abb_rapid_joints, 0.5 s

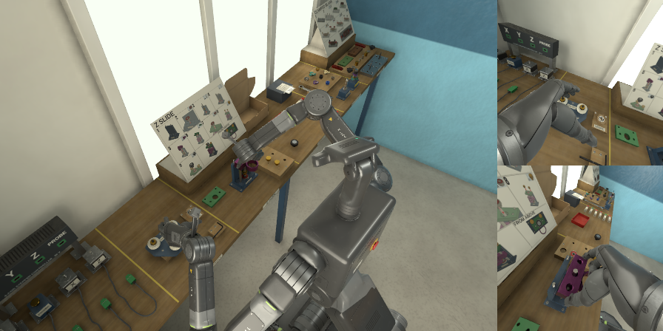R joints 124 9 -122 94 -89 93 -15, 514 -96 162, 32 4 -95, 12 -99 -1, 62, tips 16 -4 124, 15 102 125, 7 45 63, -10 43 56, -22 41 51. L joints 12 61 13 137 52 -76 95, 441 303 213, 49 -59 -64, -77 -64 0, 96, tips 15 12 123, 21 -106 124, 4 -106 125, -13 -107 122, -28 -104 102. Torso joints 283. Base. Camera -135 555 1145, 47 -48 -74, -73 -68 -2
T_ROB_R: MoveAbsJ [123.5,9.3,-121.7,94.3,-88.9,93.2,-15.0], vmax, fine, tool0;
T_ROB_R: g_MoveTo 62.0;
T_ROB_R: Set_thumb [15.7,-3.6,124.2];
T_ROB_R: Set_index [14.9,102.1,124.8];
T_ROB_R: Set_middle [6.6,44.6,63.1];
T_ROB_R: Set_ring [-9.9,43.1,56.2];
T_ROB_R: Set_little [-21.7,41.5,51.3];
T_ROB_L: MoveAbsJ [11.6,61.4,13.3,136.7,51.7,-75.8,94.6], vmax, fine, tool0;
T_ROB_L: g_MoveTo 96.0;
T_ROB_L: Set_thumb [15.0,12.0,123.1];
T_ROB_L: Set_index [21.1,-105.7,124.2];
T_ROB_L: Set_middle [4.0,-106.2,125.3];
T_ROB_L: Set_ring [-12.6,-106.9,121.5];
T_ROB_L: Set_little [-28.2,-104.4,102.2];
Set_torso [283.1];
Set_base [0.0,0.0,0.0];

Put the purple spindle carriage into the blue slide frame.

T_ROB_R: MoveAbsJ [122.3,9.1,-122.3,94.6,-89.8,92.4,-13.8], vmax, fine, tool0;
T_ROB_R: g_MoveTo 46.8;
T_ROB_R: Set_thumb [18.1,40.5,121.1];
T_ROB_R: Set_index [16.9,56.8,126.1];
T_ROB_R: Set_middle [6.6,44.7,63.1];
T_ROB_R: Set_ring [-10.0,43.3,56.1];
T_ROB_R: Set_little [-21.3,41.5,51.2];
T_ROB_L: MoveAbsJ [11.5,61.3,13.3,136.7,51.6,-75.8,94.6], vmax, fine, tool0;
Set_base [0.1,0.2,0.0];
